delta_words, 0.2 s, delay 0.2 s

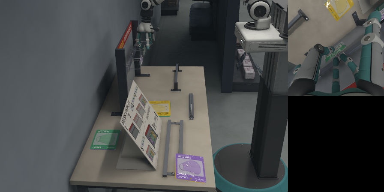R -33 726 1963, -12 97 -19, -99 -9 13, 24, tips 0 -20 146, 107 -35 135, 12 16 146, -12 17 147, -109 -35 132. Base. Camera 1057, -2 48 88, 100 5 0

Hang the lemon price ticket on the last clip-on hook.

R up 13 away 1 tipaway 0 open 1t500500500i505499495m501501500r500500500l496499497 B500500500
